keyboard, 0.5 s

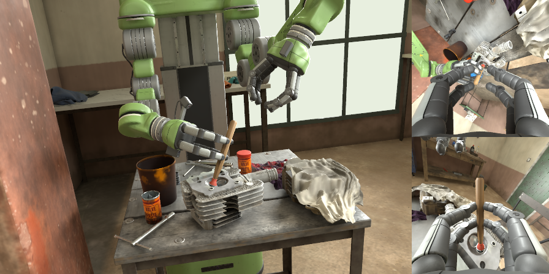R 17 231 653, 85 21 -47, -37 -38 -84, 7, tips 19 -12 146, 18 12 146, -18 11 146, -18 -12 145. L 121 146 715, -56 82 -13, 72 40 -56, 21, tips 19 19 145, 18 -18 145, -18 -19 145, -18 19 145. Base. Camera 398, -3 29 96, 100 9 0

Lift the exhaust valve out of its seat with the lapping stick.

R> d14 r34 w9 x7 L> d5 r72 w14 i9 q28 j25 x2 thumb 0 -2 1 index 0 2 0 middle 0 2 0 ring 0 -3 0
